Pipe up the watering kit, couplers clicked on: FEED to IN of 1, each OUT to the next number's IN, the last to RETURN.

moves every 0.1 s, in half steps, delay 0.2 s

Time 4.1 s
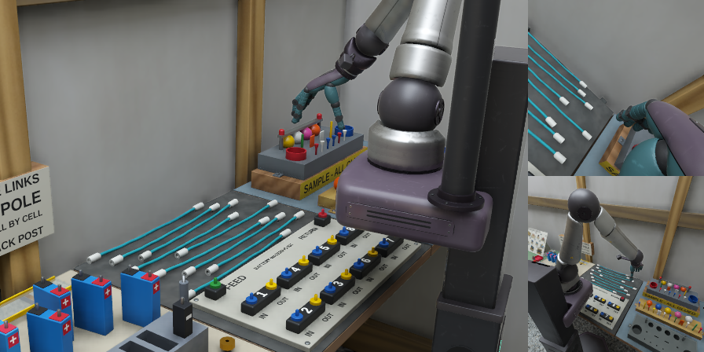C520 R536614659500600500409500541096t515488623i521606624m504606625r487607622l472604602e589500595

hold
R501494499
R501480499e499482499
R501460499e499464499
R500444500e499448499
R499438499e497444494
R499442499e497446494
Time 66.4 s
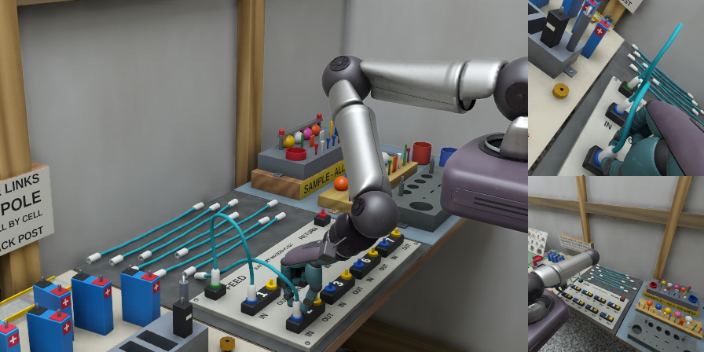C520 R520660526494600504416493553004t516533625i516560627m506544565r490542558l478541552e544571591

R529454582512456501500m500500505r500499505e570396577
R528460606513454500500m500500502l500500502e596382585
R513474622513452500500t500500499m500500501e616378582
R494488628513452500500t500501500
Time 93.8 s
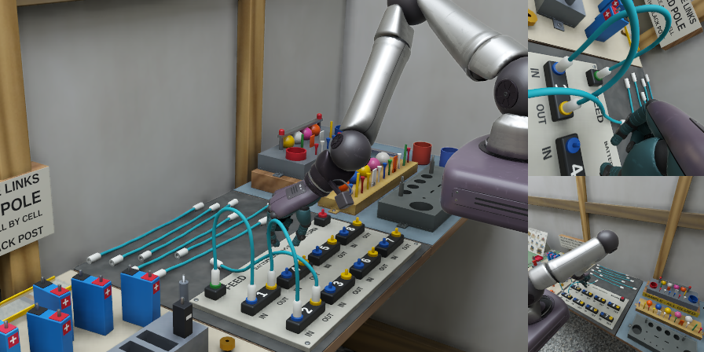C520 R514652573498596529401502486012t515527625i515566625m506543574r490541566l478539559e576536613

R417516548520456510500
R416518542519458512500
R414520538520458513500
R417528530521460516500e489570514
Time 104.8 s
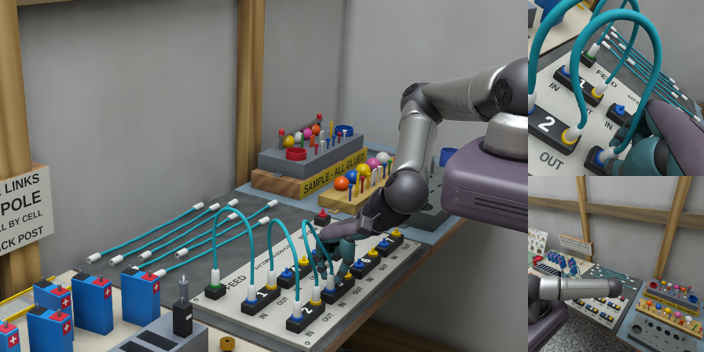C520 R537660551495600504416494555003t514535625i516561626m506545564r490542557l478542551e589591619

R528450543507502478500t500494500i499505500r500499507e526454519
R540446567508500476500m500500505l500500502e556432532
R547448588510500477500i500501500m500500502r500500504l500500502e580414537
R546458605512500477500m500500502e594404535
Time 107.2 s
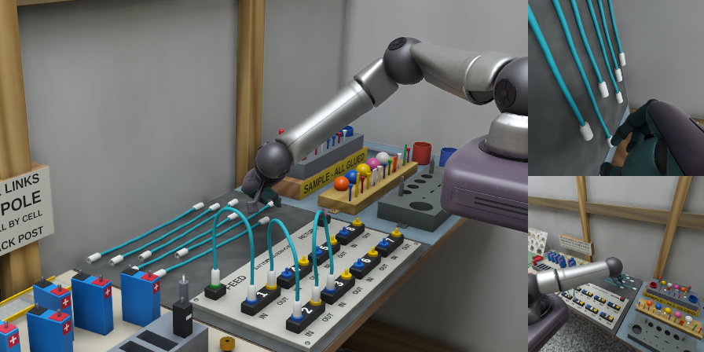C520 R505662644546569556420505560012t515528625i515566625m506543574r490540566l479539560e575571617

hold
R501504498
R504500498502500501500
hold
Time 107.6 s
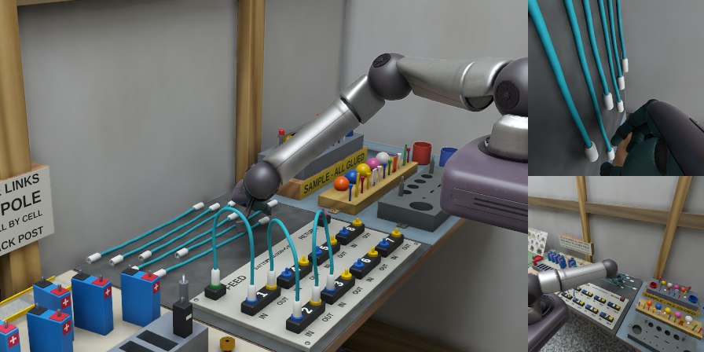C520 R503666645546564561420501560012t515528625i515566625m506543574r490540566l479539560e570575614

hold
R500520503500502500500
R502538504
R502546504502502501500
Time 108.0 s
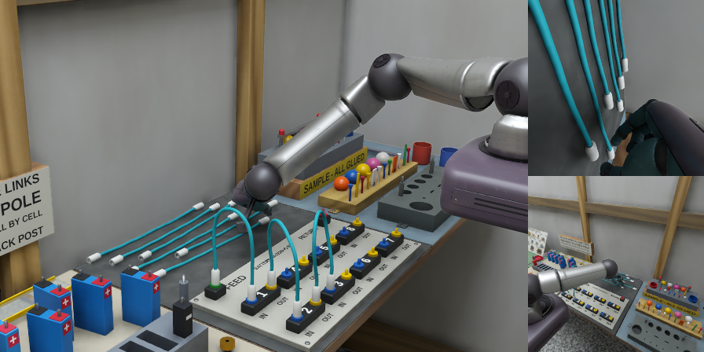C520 R503667645546564561420500560012t515528625i515566625m506543574r490540566l479539560e570576614

R502536501
R502520501
R503510500500500500500
hold
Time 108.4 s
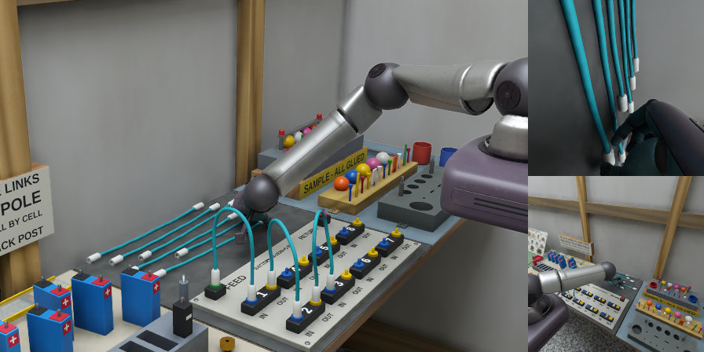C520 R503674646547564561421500561012t515528625i515566625m506543574r490540566l479539560e568580612

hold
hold
R501502498e482484491
Rt502500500e462462481
Re450446473
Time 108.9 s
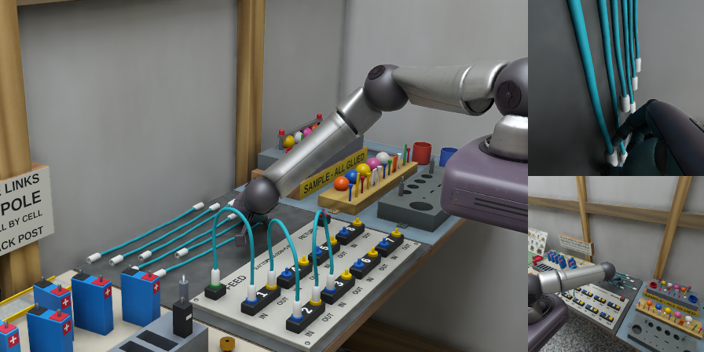C520 R503674646547564561421499561012t514528624i515566625m506543574r490540566l479539560e568581612

Ri500501501e445444466
Re441446458
Rt503501500e439450452
hold
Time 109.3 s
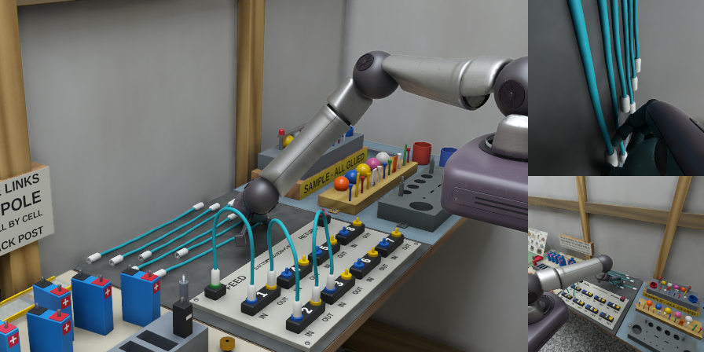C520 R503674646546564561421499561012t514527624i515565625m506543574r490540566l479539560e561573608

Re444462445
Rt502506500i501494500e450470447
R503502500t501506500
Rt501506500i501493500
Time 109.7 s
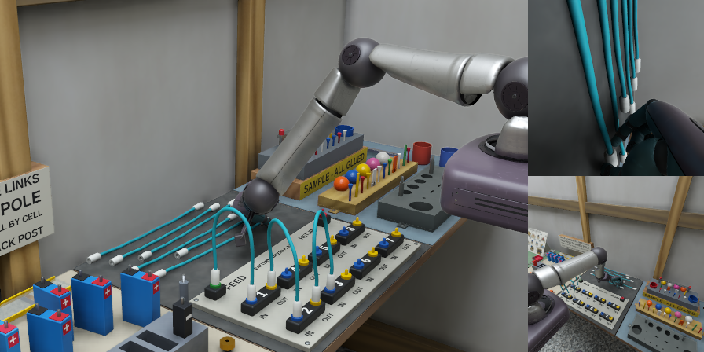C520 R503674646546564562420499561011t514528625i515565626m506543574r490540566l479539560e549564598

Rt500506500i501492500
Rt500505500i501491499
Rt500503499i501493498
Rt501508497i502488495m500500498r500500498l500500498
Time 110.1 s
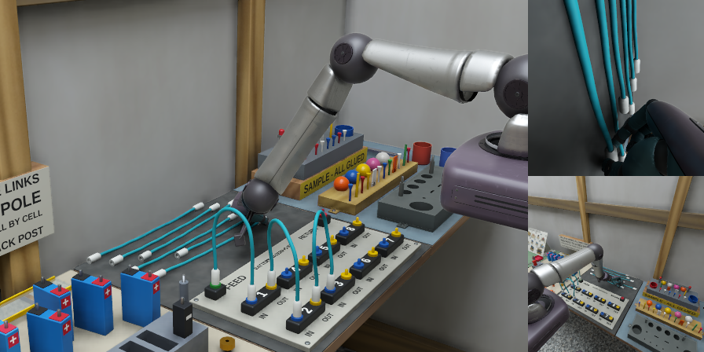C520 R502674646546564562421499561004t514533625i515561627m506543574r490540566l479539560e548563596

Rt502514495i503483493m500500497r500500497
R508496499494500501500t502515495i503482493m500500497r500500497l501500497
R507484500488500506500m500500497r500500497
R508460503483500510500m500500497r500500497l501501497
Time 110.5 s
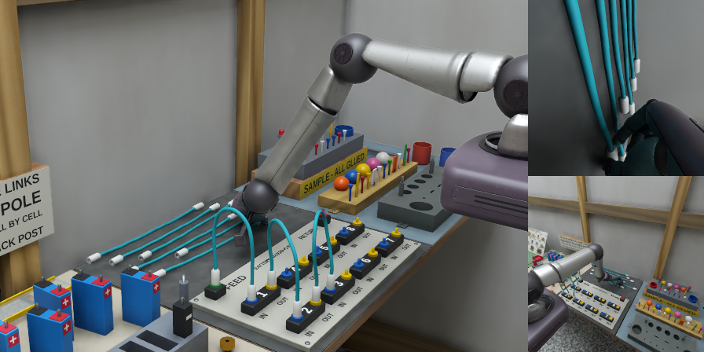C520 R502674646546564562421499561002t515534624i515560626m507544572r490540564l479539558e548563596

R505428506479498514500t501510497i502487496m500500497r500500497
R506398509476498515500t501506498i501491498m500500497r500500497l500500498
R508378513475498516500t501507498m500500497r500500497l500500498
R510366517475498516500t502510497i502489497m500500497
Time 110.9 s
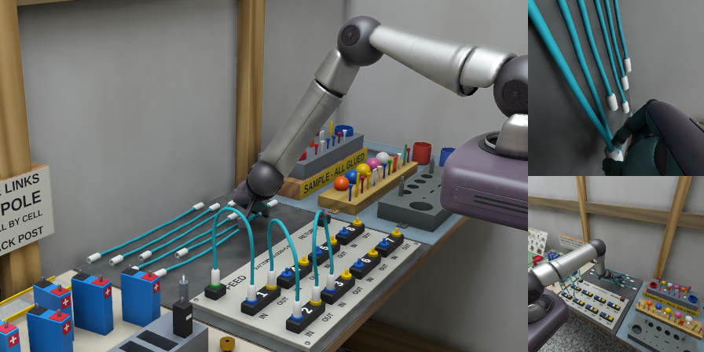C520 R503667646542572555420500560003t515534624i516559626m507544568r490540561l479540554e551555599

R510360520476498515500t502512497i502488496m500500497r500501498l500501498
R512358521476498515500t501510497i502490497e590386507
R515360524476498515500t501509497i501491497m500501498l500501499
R520362523475498516500t501510497i501490497r499501499l500501499
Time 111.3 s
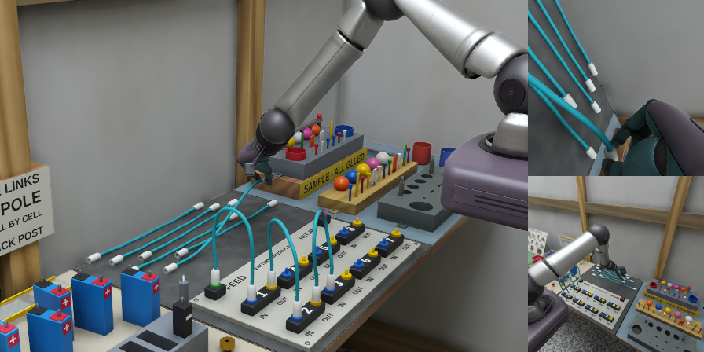C520 R504644649534583545419501559003t515533625i516559626m507544565r491541558l479540552e563533603

R527362520475496516500t501512497i502488496
R542374507475496516500t501513496i502487495r499501499
R566394489475498516500t501515496i502486495r500501499
R586434462476498515500t502516495i503484495r500502499
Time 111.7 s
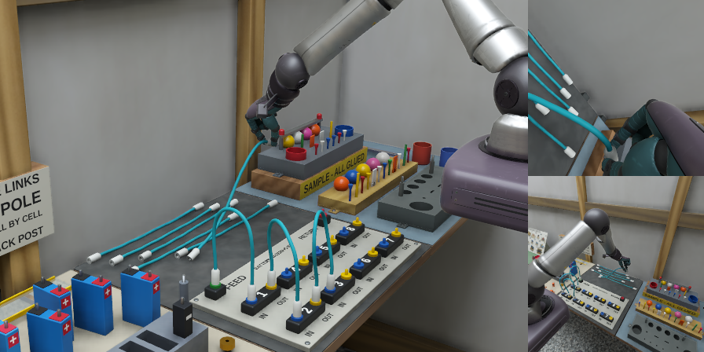C520 R507621652525591533418502557004t515533624i516559626m507545563r490542557l478542551e579515603

R596482439476498515500
R597522420476498515500i503484494
R592546411474498515500e560478490
R587558408474498515500e568496509
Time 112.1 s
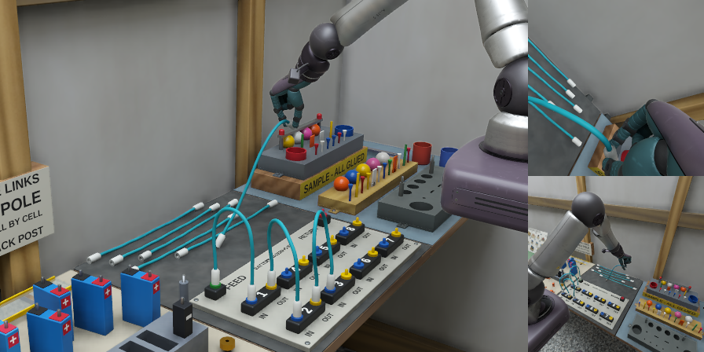C520 R520611645516597520417502555003t515534624i517559627m507545563r490543556l478542551e597502598

R584564405474496515500e590524537
R580566403474496515500t502511497i501488496m500500499e612552557
R576566402475498516500t502507498i500492497
R570564400476498515500m500500501r500499501l500500501
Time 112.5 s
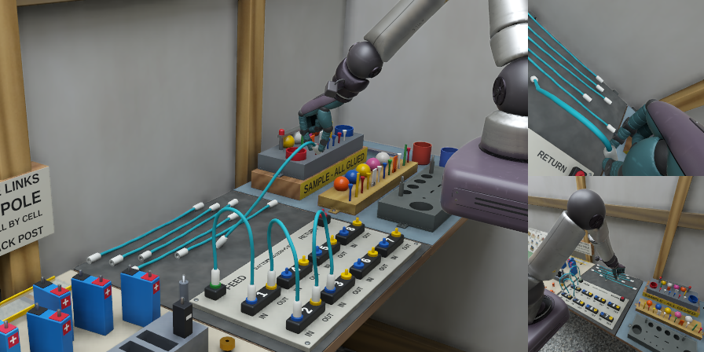C520 R535621629507600505416503554003t515534624i517559626m507545563r490543556l478542551e609500599

R566564399476498515500
R558564396476496515500i501492498m500499502r500499501e625622546
R553566392475496516500e624640538
R544564391475496516500
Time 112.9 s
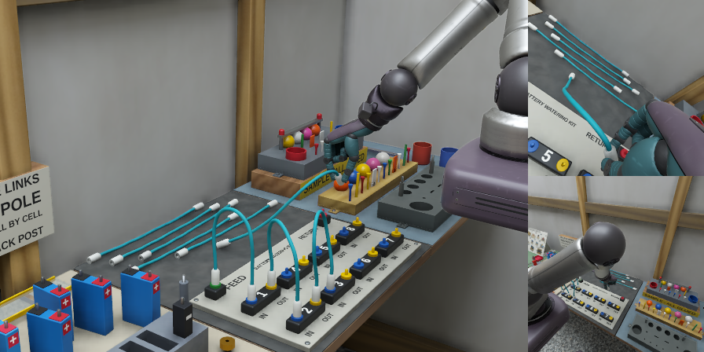C520 R547633611498600491415503552004t516533625i516559626m507545564r490542557l478542552e631514610

R534564385475498516500
R514562381475498516500
R496560379475498516500
R481554388476496515500t499508498r500500501l501499501
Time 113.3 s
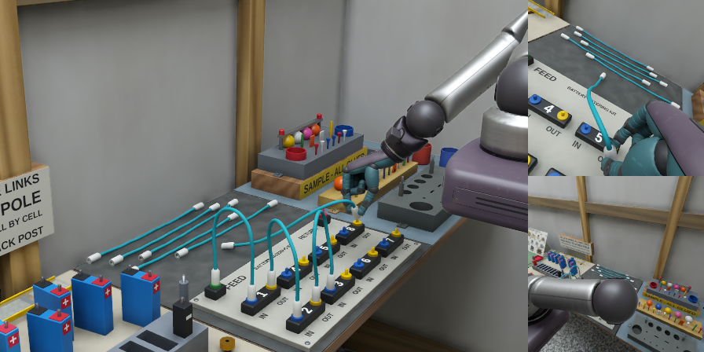C520 R554644592488596476414502550004t516533624i515560626m507544565r490542557l478542552e651539615

R470548403476496515500e515648494
R471540426476498515500e511622486
R475530446476498515500
R485518466480498513500
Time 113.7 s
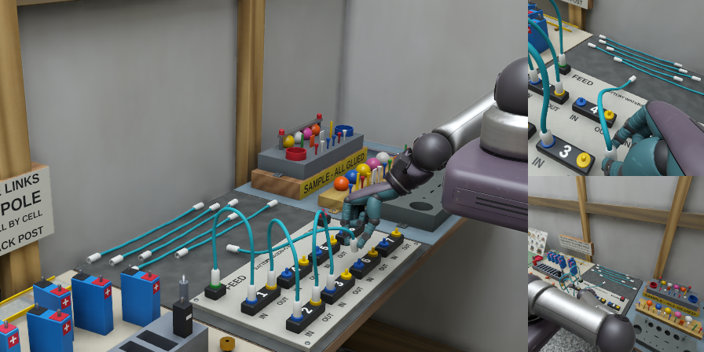C520 R550653573480591463413501548003t515533624i515560626m507544565r490542558l479541553e657566616

R492510484
hold
hold
hold
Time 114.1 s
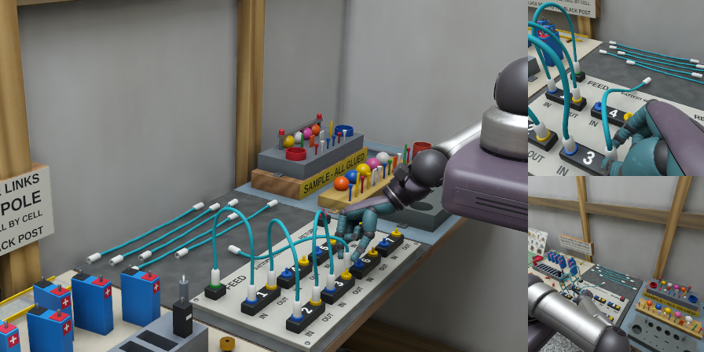C520 R547656567475585453412500548003t515533624i515560626m507544565r490542558l479541553e659578614

hold
hold
hold
hold
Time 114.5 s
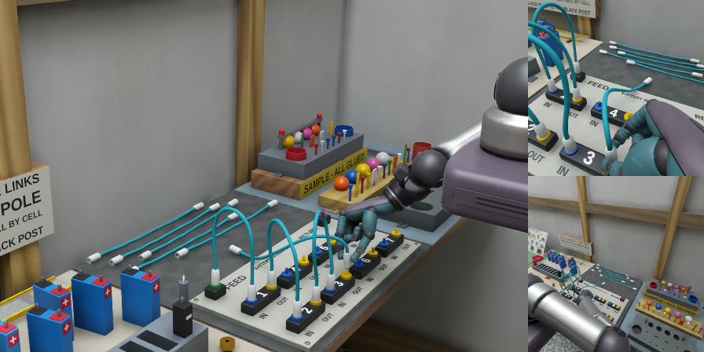C520 R547656567475585453412500548003t515533624i515560626m507544565r490542558l479541553e659579613

R498500499
hold
hold
hold
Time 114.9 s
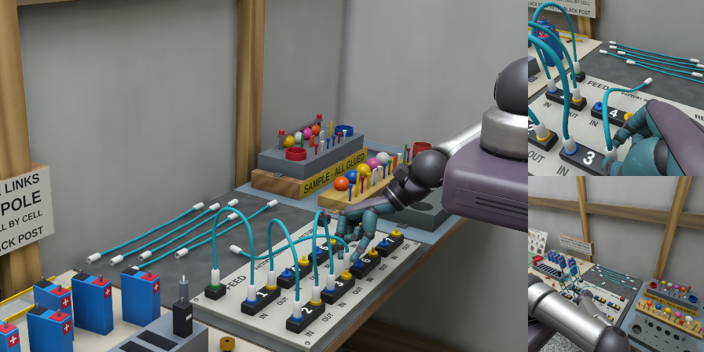C520 R547656567475585453412500548003t515533624i515560626m507544565r490542558l479541553e659579614

hold
Re499494504
Re493486510
Re485480514
R501504496
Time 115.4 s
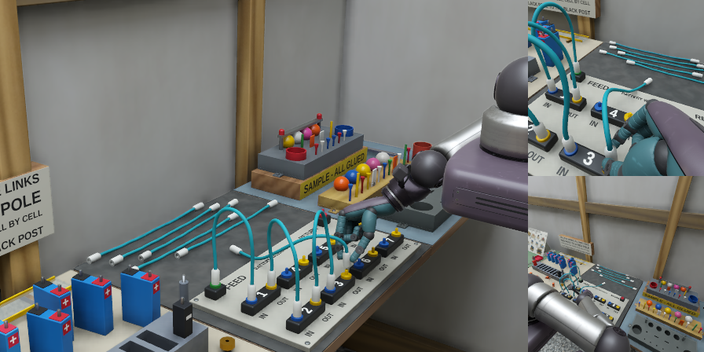C520 R547656567475585453412500548003t515533624i515560626m507544565r490542558l479541553e659579614

R499508492
R499514492
R499518494502500501500
R501514498514500495500
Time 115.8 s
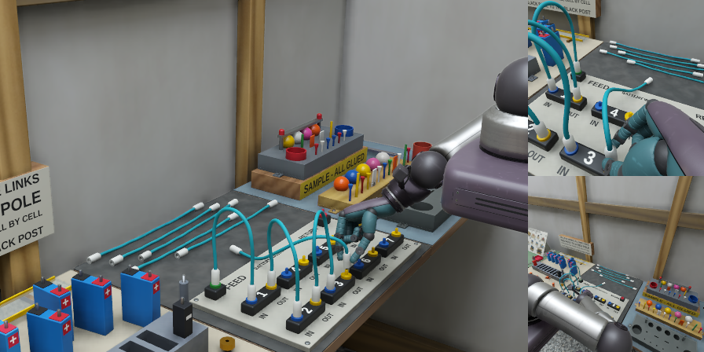C520 R547657567475585453412500548003t515533624i515560626m507544565r490542558l479541553e657577615

R502506497527502490500
R501500496539502484500e436498532
R501500496543502482500t500509498i502489497e402486544
R501500496544502481500t500510497i502488496r500501499l500501499e376478552
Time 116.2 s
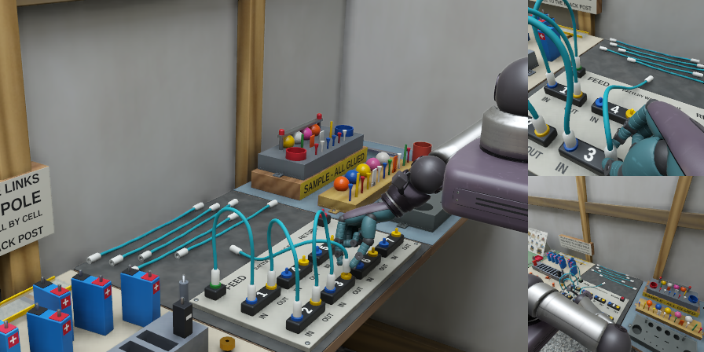C520 R547659566476588459412499548003t515534624i515560626m507544565r490542558l479541553e655580615

R500500497546502482500t500511496i502486495m500501499r500501498
R500502497546502482500t500513496i502485495l500501499
R501502496543502482500t500515495i503485495m500501499
R502502497532502487500t500516495i503484495
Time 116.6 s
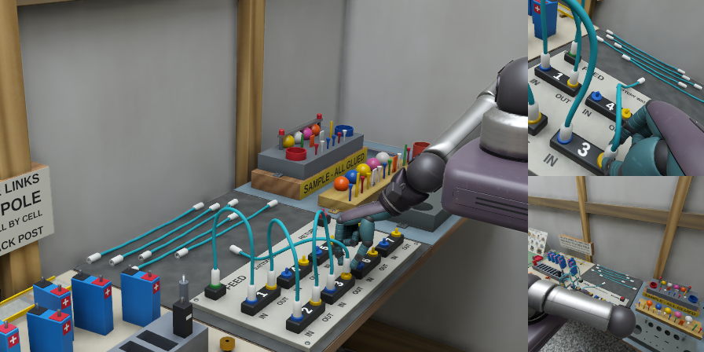C520 R547659566486597482412496548003t516533624i516559626m507544564r490543557l478541552e638578623

Rt500515495i502483494m500500499
hold
Rl500500499
R503502502501500498500
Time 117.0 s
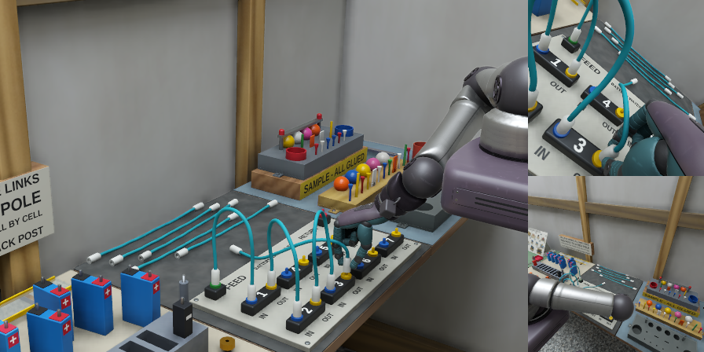C520 R547659566493600502412493548003t516534624i516559626m507545563r490543556l478542551e623583625

hold
hold
R502504501
R501506498t502524491i505474489m500500501l501500501
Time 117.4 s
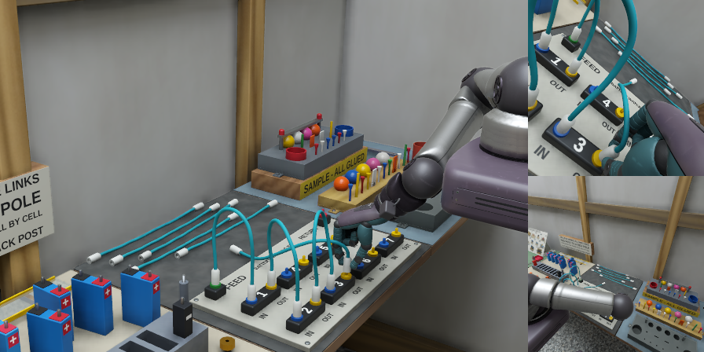C520 R547659566493600503412493548003t516534624i516559626m507545563r490543556l478542551e622583625

R501512498t504535483i508464480
R501520498t504537482i508463479e501518496
R503528500
R503530500m500500499
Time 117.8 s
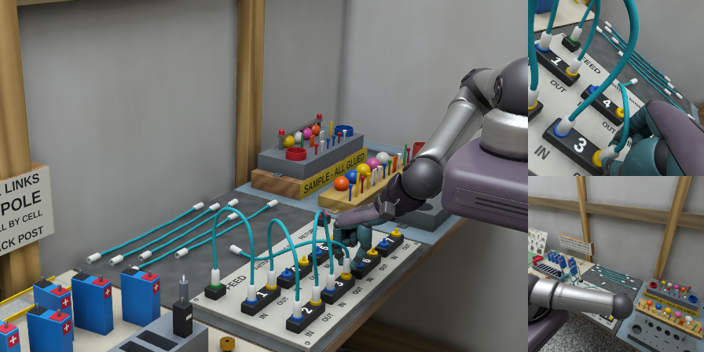C520 R547660566493600503412493548002t516534624i516558626m507545563r490543556l478542551e622584624

R503528502i508462478
hold
R502520501
R502520501
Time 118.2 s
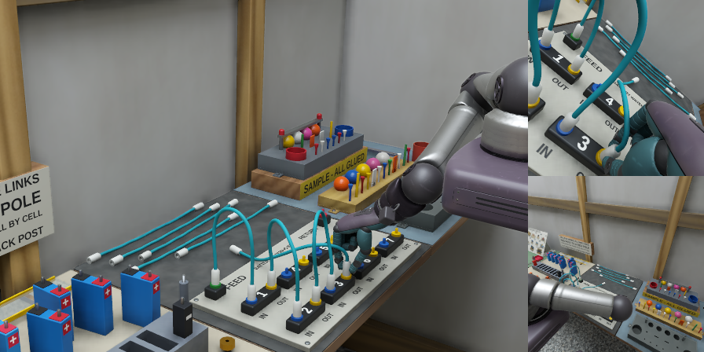C520 R547662566493600503412492548002t516535624i516559626m507545563r490543556l478542551e622586624

hold
R502518501t503533484i507464481l500500499
R502512501t502526489i505471487r500500499
R502502501t501520493i504477491
R501494498t501516495i503480493
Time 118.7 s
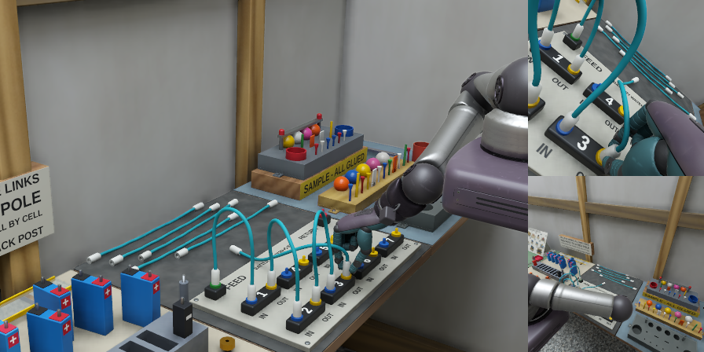C520 R547662566493600503412492548002t516535624i516559626m507545563r490543556l478542551e622586624

R500488497t500514496i502483494
Rt500512497i502485495
R502490497t500511497i502487496
hold
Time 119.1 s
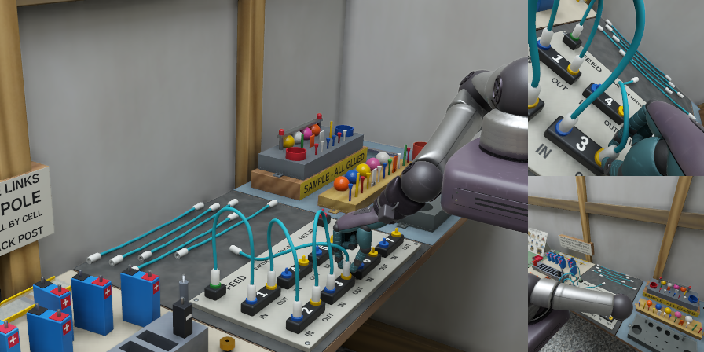C520 R547661566494600503412493548003t516533625i516559626m507545563r490543556l478542550e621585624

Rt500511497l500500501
R501494498t500510497i502488496m500500501r499500501
Rt500509497
R501494498500498500500m500500502r500500501l500500501
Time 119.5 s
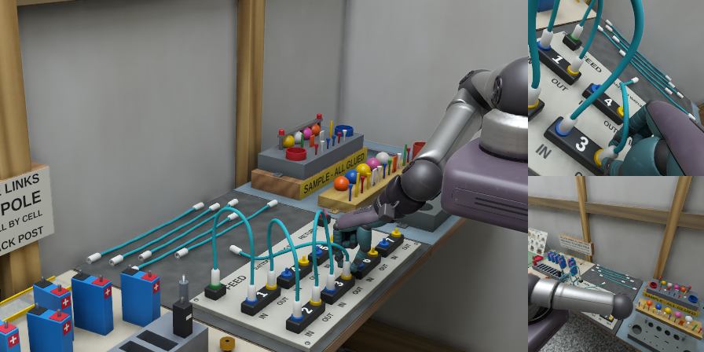C520 R547661566494600503412493548004t516534625i516560627m507545563r490543556l478542551e621585624

R503486502502494497500t500506498i501493497m499499503r500500502l501499502e499484502
R506476509508486493500t500500499i500501499m499498504r500498506l501499503e498460509
R508460526513476490500t499495500i499506499m500500506r500498508l501499504
R506450545515468486500t499495500i499506500m500500504l500499503
R495454566518464486500i499505500r500499503
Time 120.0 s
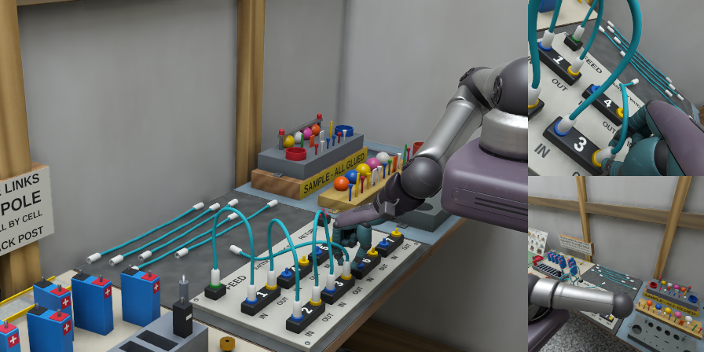C520 R547658567496600505410494543004t516533624i516560626m506543567r490541561l478541554e621579626

R480464577520462487500t500498500m500500502r500500502l500500502e502352501
R460480580520460490500m500500502r500500501e490382493
R444492575520460493500m500500502
R430502567520460497500m500500502l500500501
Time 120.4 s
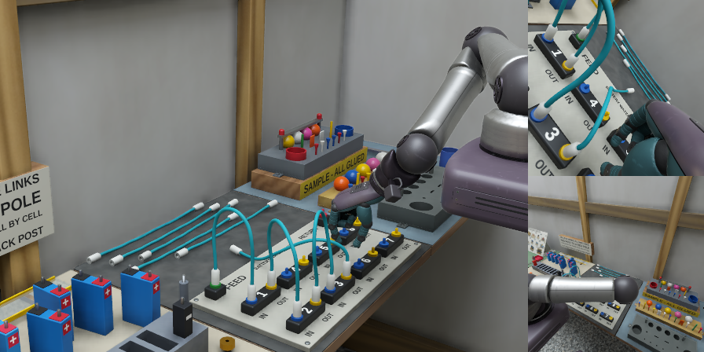C520 R547651577501599514403498525011t515528625i515565626m506544571r490540565l478540556e621559627

R421508558521460498500e445456494
R417510550522460501500m500500502
R415512544522460504500l501500501
R413512540524460505500
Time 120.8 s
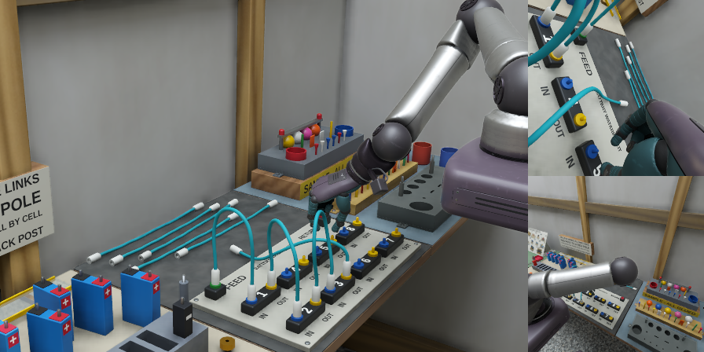C520 R534651591499596528400500498012t515528625i515566626m507544573r490541566l478540558e612545625

R414516535522462507500e447514498
R412516531524464508500l500499501e448524499
R411518528524464511500e459538502
R409518524528464513500e457544500
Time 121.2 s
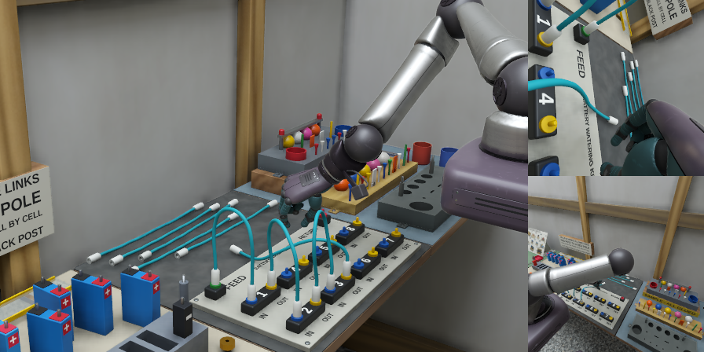C520 R520653597490592538403499477012t515528625i515566626m507544574r490541566l479540559e603544624

R410522517528466513500e456556499
R412530511529466514500
R419540504528468516500
R443548500526472515500
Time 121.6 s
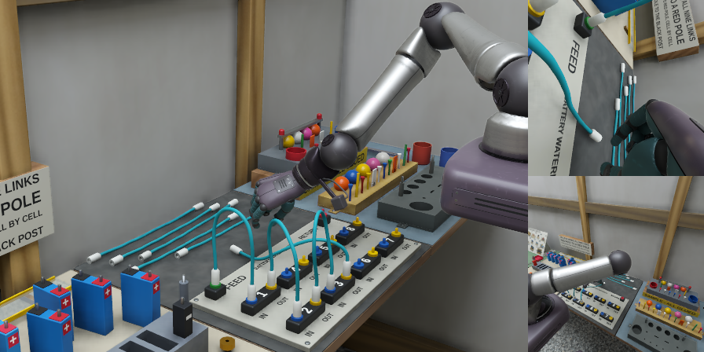C520 R503656602475584548410498457012t515528625i515566626m507544574r490540566l478539560e595551624

R467550498525476514500
R488536496516484509500
R498518499508492506500
hold
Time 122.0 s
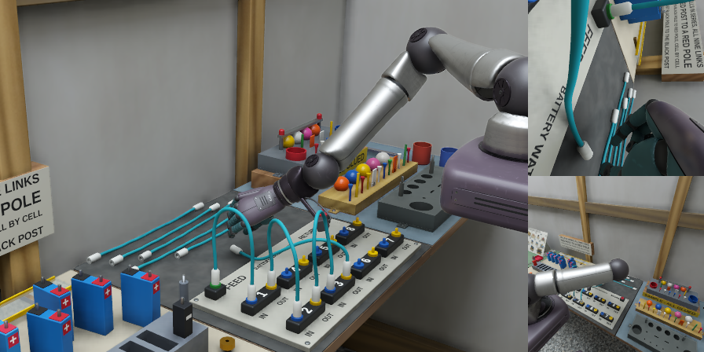C520 R491664603460573555419500442012t515528625i515566626m507544574r490540566l478539560e591565624

hold
hold
hold
R503522500505504504500e504536498
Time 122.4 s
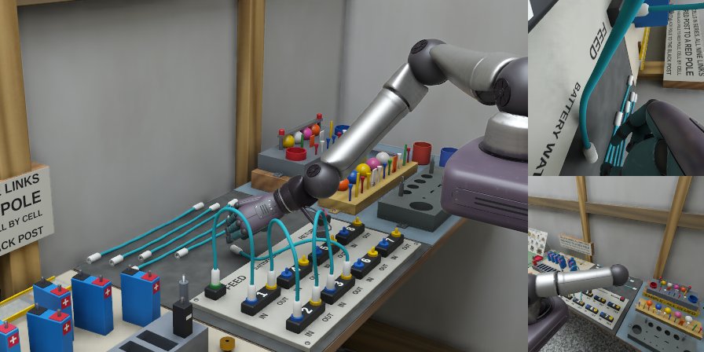C520 R490666603456570556421500439012t515528625i515566626m507544574r490540566l478539560e592569624

R506542499510506507500e506564495
R506550499e508570493
R504538498e505550494
R501520498502502501500
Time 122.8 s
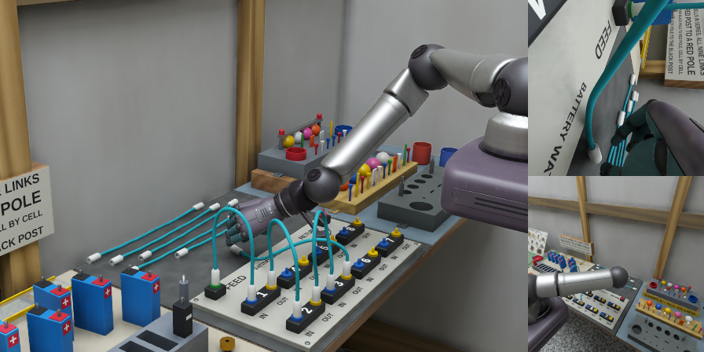C520 R491670603456567559420500440012t515528625i515566626m507544574r490540566l478539560e593577623

hold
hold
R503500500
hold
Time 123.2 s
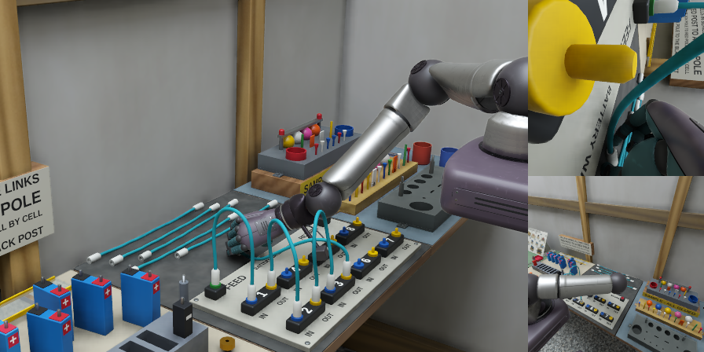C520 R491674603456566561419500441012t515528625i515566626m507544574r490540566l478539560e593580623

Rt501506500i501494500
hold
Ri501494500
Rt501505500i501493500
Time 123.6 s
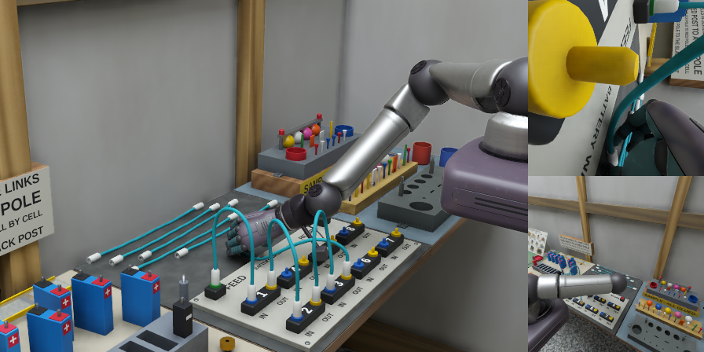C520 R491674603456566561419500441009t515530625i515564626m507544574r490540566l478539560e593580623

Rt500505500i501493500
Rt501503499i501494498
Rt501509497i502490496m500500498r500500498l501500498
Rt502514495i503485494m500500497r500500497
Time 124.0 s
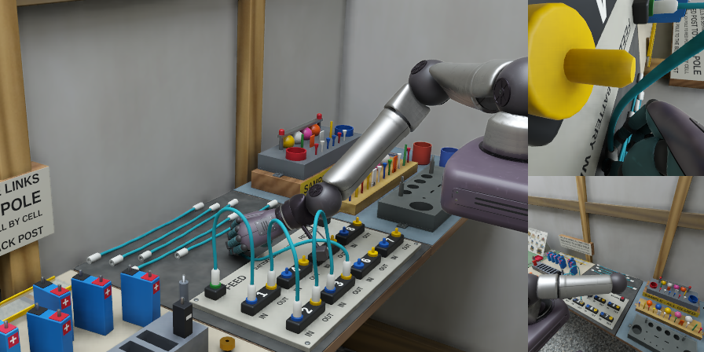C520 R491674603456566561419500441004t515533625i515561627m507544574r490540566l478539560e593580623

R502500501t502515495m500500497r500500497l501501497
R502490501495502494500t501515495i502484494m500500497r500500497
R500474500490506487500m500500497r500500497l501500498
R500442497482508481500t501512496i502486495m500500497r500500497l500500498
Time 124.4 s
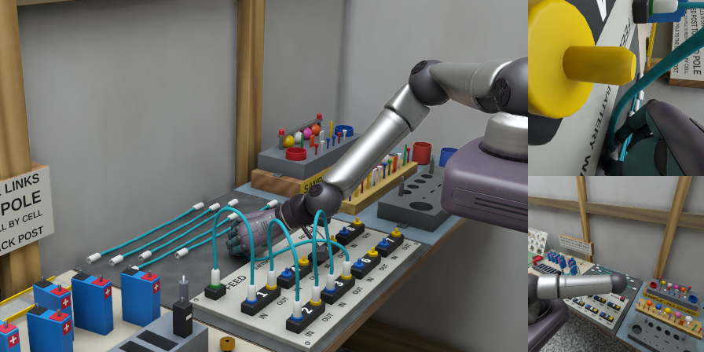C520 R491674603456566561419500441002t515535624i516560626m507544571r490540563l479540557e593579623

R502414491475510476500t501508498i502491498m500500497r500500497l500500498
R509388484469510472500t501508498i501492498m500500497l500500498e452316474
R514374475466508472500t501509497i501490497m500500497r500501497l500501498e456296452
R518368466464506471500t501511497i501488496m500500497l500501498e463292430
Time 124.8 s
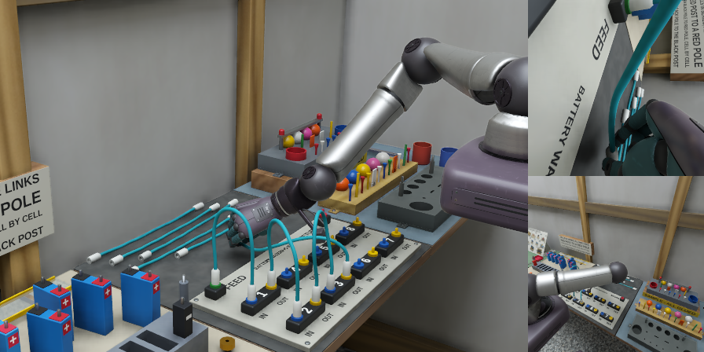C520 R491664603467577554416502445003t515534624i516560626m507544568r490540560l479540554e585556622

R523370460463504472500t501513496i502487496m500500497l500501498e464298405
R524376451463502472500t502514495i503486495r500501499
R530382443463498472500t502516495i503485494m500501498l500501499
R536394429464496475500r500501499
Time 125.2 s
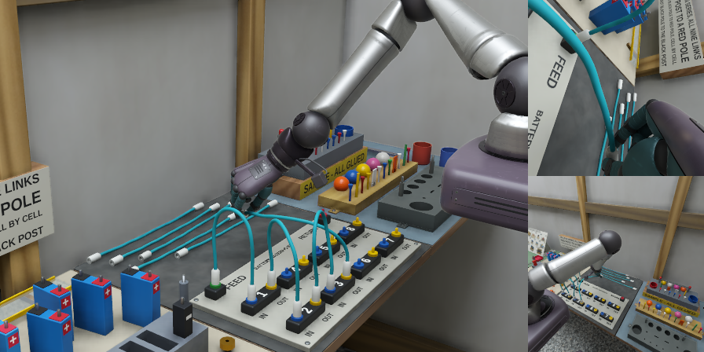C520 R494646598481590540415505447003t515534624i516559626m507544564r490541557l478541552e581530613

R542406417464494475500t502515495r499501499
R549428404462492474500
R554448398463490472500
R558480393465486474500
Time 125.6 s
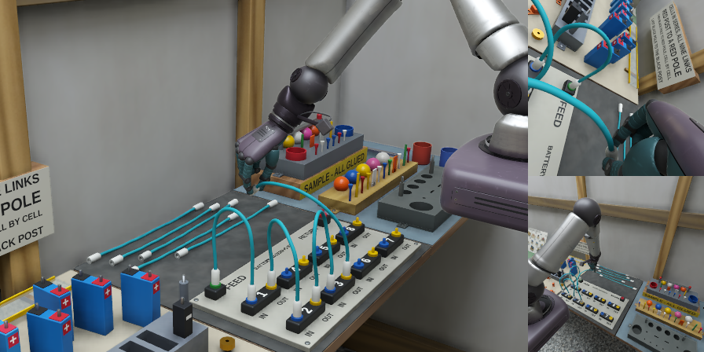C520 R500627586494598520417506445003t515534624i517559626m507545563r490542556l478542551e578505593

R557510398466484475500e478506486
R548554419466482475500t502513496i501487496e454546521
R537590450466482475500t502511497i501489497e434584545
R522618487466480475500t501507498i500493498
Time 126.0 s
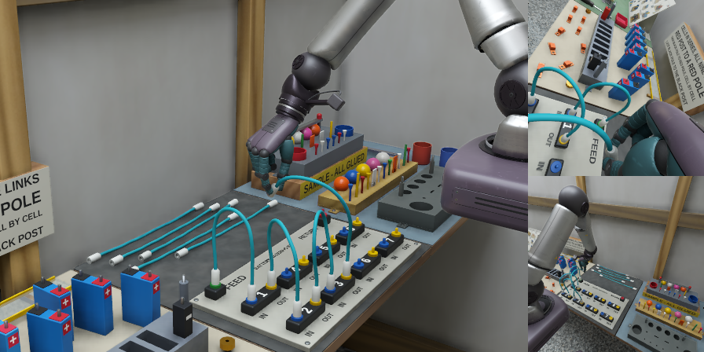C520 R510622567509600499422506437003t515534624i517559626m507545563r489542556l478542551e577499585

R512626514468478476500m500500501r500500501l501500501
R505618526471476476500m500499502l501499501
R501602528472476477500t502509498i502490497
R500578523477476478500t502510497i502489496
